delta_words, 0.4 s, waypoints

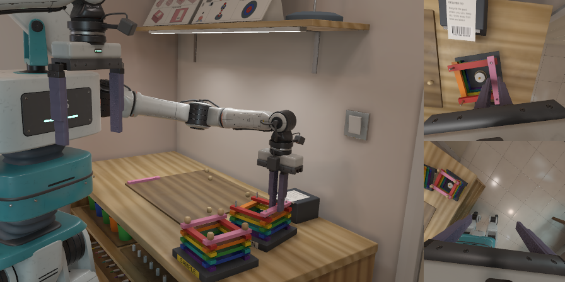R -224 166 765, 0 100 0, -49 0 -87, 128. L 208 462 1153, 0 100 0, 74 0 -67, 17. Base. Camera 572, 1 23 97, 100 -3 0

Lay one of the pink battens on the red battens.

R right 0 L down 5 tipaway 0 open 10
